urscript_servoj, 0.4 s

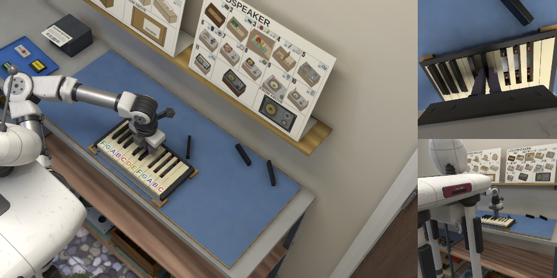R joints -65 109 72 127 70 91 -66, 611 -19 57, 10 2 -99, 1 -100 -2, 9. Torso joints 446. Base. Camera -78 -715 1480, 48 33 -81, 65 -76 7
servoj([-1.1295, 1.8966, 1.2651, 2.2228, 1.2281, 1.5857, -1.1550])
rq_move(234)
set_torso([0.446])
set_base([0.000, 0.000, 0.0000])

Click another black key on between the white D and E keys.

servoj([-1.1312, 1.8977, 1.2630, 2.2253, 1.2272, 1.5852, -1.1563])
rq_move(199)
